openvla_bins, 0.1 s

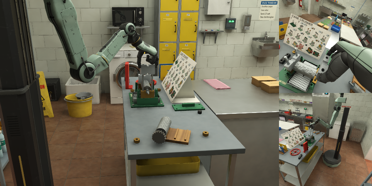R 50 -165 1497, -2 82 57, 100 -3 8, 53, tips 19 7 149, 20 104 150, 8 54 76, -13 52 67. Base. Camera 1460, 0 -94 -33

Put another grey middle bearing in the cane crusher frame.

128 130 129 128 128 128 84 128 128 128 128 128 128 128 128 128 128 128 128 128 128 128
